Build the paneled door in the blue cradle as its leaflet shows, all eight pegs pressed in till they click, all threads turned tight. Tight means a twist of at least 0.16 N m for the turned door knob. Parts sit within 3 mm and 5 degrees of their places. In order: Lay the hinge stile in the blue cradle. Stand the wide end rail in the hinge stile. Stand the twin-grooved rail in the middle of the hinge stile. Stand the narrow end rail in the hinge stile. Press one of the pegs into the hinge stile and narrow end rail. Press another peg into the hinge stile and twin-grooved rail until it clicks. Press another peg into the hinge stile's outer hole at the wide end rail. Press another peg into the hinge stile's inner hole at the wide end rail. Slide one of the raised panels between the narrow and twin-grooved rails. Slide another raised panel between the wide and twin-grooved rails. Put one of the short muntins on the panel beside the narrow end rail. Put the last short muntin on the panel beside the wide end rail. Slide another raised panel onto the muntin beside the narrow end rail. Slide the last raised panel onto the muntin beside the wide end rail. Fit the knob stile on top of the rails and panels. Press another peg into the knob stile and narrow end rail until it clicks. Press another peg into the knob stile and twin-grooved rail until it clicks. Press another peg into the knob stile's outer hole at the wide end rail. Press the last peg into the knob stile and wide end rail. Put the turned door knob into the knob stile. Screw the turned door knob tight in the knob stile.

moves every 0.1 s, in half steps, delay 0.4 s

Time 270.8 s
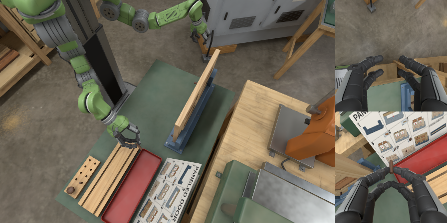C565 R468689302559571462425531442004t519491647i518511647m482505646r482494646e400687382 L556701472534593511583475449035t519525646i518474647m482474647r482525647e463671474

R553474540468480505500
R553474540468480505500
R553474540467482504500
R547478536471484503500
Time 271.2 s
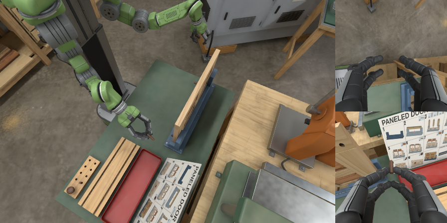C565 R481682310564563455436510424004t519491647i518511647m482505646r482494646e400688385 L556701472534593510583475449035t519525646i518474647m482474647r482525647e463671474

R538482531477486503500
R528486521483490504500
R517490515488494502500
R508494507494496499500
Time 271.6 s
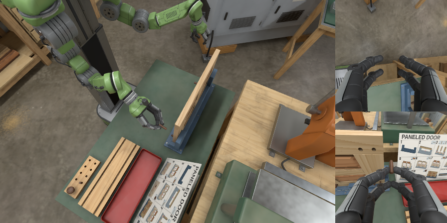C565 R493677318568554450448488416004t519491647i518511647m482505646r482494646e401688386 L556701472534593510583475449035t519525646i518474647m482474647r482525647e463671474

R500498503
hold
hold
hold
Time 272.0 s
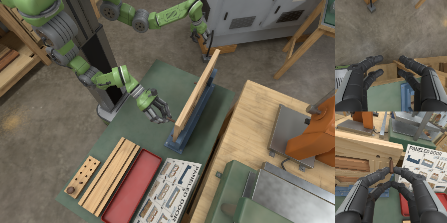C565 R500674323570549448455475414004t519491647i518511647m482505646r482494646e402688386 L556701472534593510583475449035t519525646i518474647m482474647r482525647e463671474

hold
hold
R499498498
hold
R497500500
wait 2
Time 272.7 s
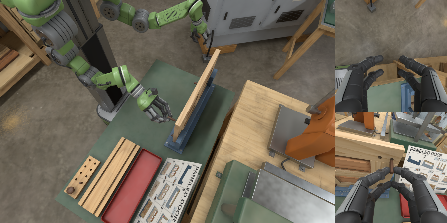C565 R501674323571548449455474414004t519491647i518511647m482505646r482494646e402689386 L556701472534593510583475449035t519525646i518474647m482474647r482525647e463671474

R498500501500502500500
R500502500
R503502497497502500500
R506500495
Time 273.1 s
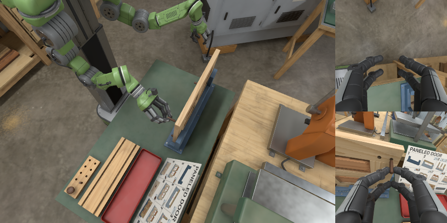C565 R501674323571548449455475414004t519491647i518511647m482505646r482494646e402689386 L556701472534593510583475449035t519525646i518474647m482474647r482525647e463671474

R508500494
R508500494
R507498497
R507496497
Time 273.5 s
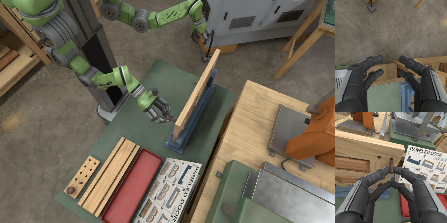C565 R501674323570548448454474415004t519491647i518511647m482505646r482494646e402689386 L556701472534593510583475449035t519525646i518474647m482474647r482525647e463671474

R507498497
R508500494
R508500494
R505498496
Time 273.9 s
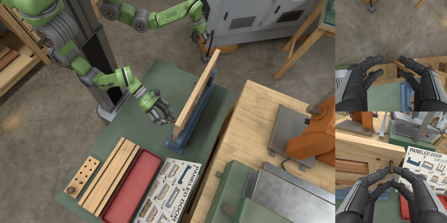C565 R503674322570548447454474415004t519491647i518511647m482505646r482494646e404689385 L556701472534593510583475449035t519525646i518474647m482474647r482525647e463671474

R500498500
hold
hold
Rt500507497i500489495m500492496r500508496
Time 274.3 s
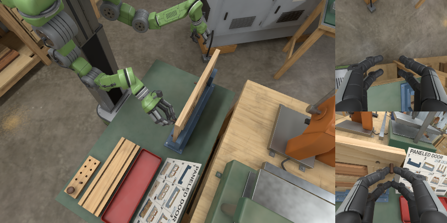C565 R506674320570548447454474415004t519491647i518511647m482505646r482494646e406688384 L556701472534593510583475449035t519525646i518474647m482474647r482525647e463671474

R500498500t500501500i500499500m500499500r500501500
Rt500499500i500501500m500501500r500499500
R500500500t500498500i500501500m500501500r500499500
R496500501t500498499i500501499m500502499r500498499
R493498503t500498500i500502500m500502500r500498500
R488498504t500495499i500505499m500507500r500494500
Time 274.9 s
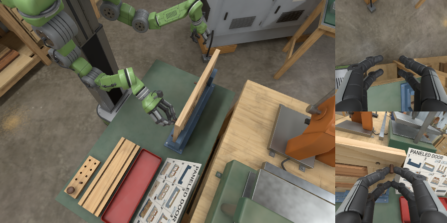C565 R506674320570548447454474415006t519491647i518512648m482506646r482494646e406688384 L556701472534593510583475449035t519525646i518474647m482474647r482525647e463671474

R487498506t500496500i500503500m500507501r500494501
R488498504i500500499
R491500505m500503500r500497500
R491500505t500504500i500496500m500496500r500503500
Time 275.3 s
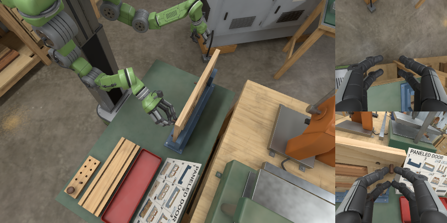C565 R506674321570548447454474415010t519488647i518514647m482508646r482491646e406688384 L556701472534593510583475449035t519525646i518474647m482474647r482525647e463671474

R488498504t500506500i500495500m500495500r500505500
R487498503t500506500i500495500m500495500
R491498502t500506500i500494500m500495500r500505500
Rt500506500i500495500m500495500r500505500
